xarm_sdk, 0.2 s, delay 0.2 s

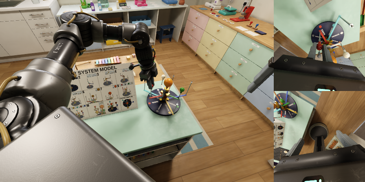R 441 -120 471, 0 0 -100, 0 -100 0, 110. L 555 265 188, 7 -25 -97, 99 14 3, 20. Base. Head 36 48. Camera 114 46 681, 54 39 -74, 59 -81 0
right.set_servo_cartesian([441.2, -120.2, 471.2, 180.0, 0.0, 0.0])
right.set_gripper_position(850)
left.set_servo_cartesian([555.1, 264.9, 188.1, 178.1, 14.9, 97.7])
left.set_gripper_position(155)
base.move(0.0, 0.0, 0.0)
head.move(36.0, 48.0)

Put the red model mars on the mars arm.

left.set_servo_cartesian([555.4, 265.2, 177.7, 178.0, 14.9, 97.6])
left.set_gripper_position(78)
base.move(0.1, 0.2, 0.0)
